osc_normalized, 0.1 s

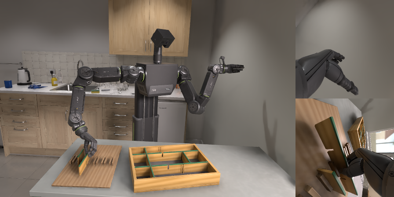R 367 -571 45, 46 -27 -85, 42 91 -6, 1, tips 13 32 105, 18 46 105, 3 46 106, -11 44 103, -24 43 92. L 399 476 482, 77 63 3, 63 -77 0, 81, tips 13 10 103, 18 -89 104, 3 -90 105, -11 -90 102, -24 -88 86. Base. Camera 1294 -730 578, -86 45 -24, 46 89 3

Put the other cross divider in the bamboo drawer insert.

[-0.002, -0.002, 0.086, 0.000, 0.000, 0.000, 1.00, 0.000, 0.000, 0.000, 0.002, 0.009, 0.002, 0.000, 0.000, 0.000, 0.000, 0.000, 0.000, 0.000, 0.000, 0.000, 0.000, 0.000, 0.000, 0.000, 0.000, 0.000, -1.00, 0.000, 0.000, 0.000, 0.000, 0.000, 0.000, 0.000, 0.000, 0.000, 0.000, 0.000, 0.000, 0.000, 0.000, 0.000, 0.000, 0.000, 0.000]
